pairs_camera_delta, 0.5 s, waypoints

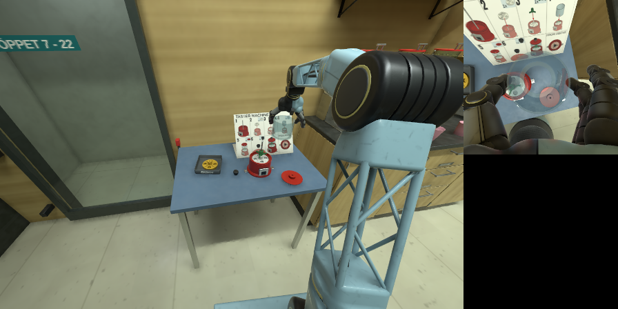R 289 -184 908, 7 46 89, 100 1 -9, 109, tips 0 -70 176, 30 95 176, 0 62 178, -30 95 176. Base. Head -6 35. Camera 701, 0 -81 -58

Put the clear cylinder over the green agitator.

position x=-104 y=+4 z=-33 rotation rx=-0.3 ry=-4.1 rz=-3.2 grip=-15 thumb thumb_x=+0 thumb_y=+17 thumb_z=+1 index index_x=+0 index_y=+1 index_z=+0 middle middle_x=+0 middle_y=-25 middle_z=-1 ring ring_x=+0 ring_y=+0 ring_z=+0 | base forward=+0 left=+0 turn_left=+0.0
